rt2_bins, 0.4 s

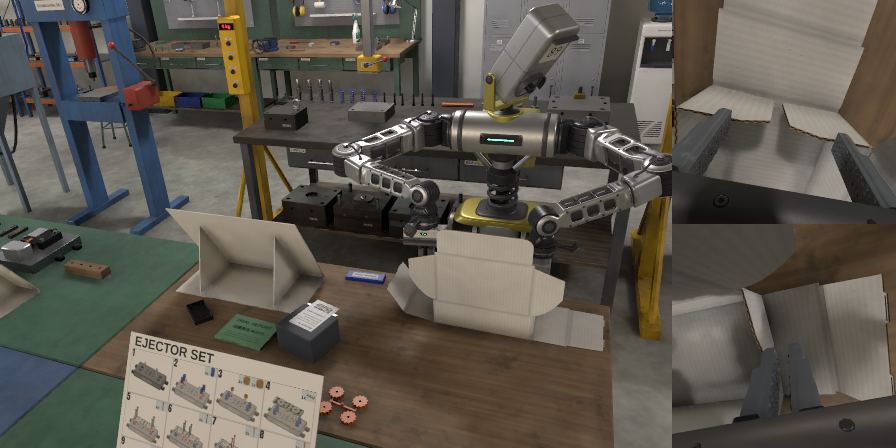R 441 -130 124, 19 8 -98, 2 -100 -7, 10. L 429 149 89, 2 0 -100, 100 0 2, 90. Base. Camera 1689 193 939, -81 -37 -46, -38 92 -8

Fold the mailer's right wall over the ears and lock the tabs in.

0 125 56 128 144 144 130 255 128 128 127 127 129 128 39 128 128 128
